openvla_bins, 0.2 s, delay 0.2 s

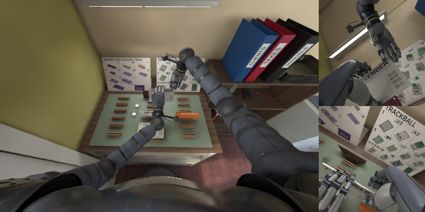R 81 -114 683, -18 89 41, 2 -42 91, 20, tips 15 29 124, 21 64 125, 4 65 125, -12 65 122, -28 67 109. L 15 -76 701, 6 -38 92, 2 92 38, 88, tips 15 11 123, 21 -92 125, 4 -93 125, -12 -92 122, -27 -88 109. Base. Head 0 54. Camera 717, 0 -58 -81

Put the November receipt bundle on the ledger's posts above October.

148 137 130 154 133 124 55 128 128 128 128 128 128 128 128 128 128 128 128 128 128 128 122 141 125 107 126 129 196 128 128 128 128 128 128 128 128 128 128 128 128 128 128 128 128 128 128 128 128
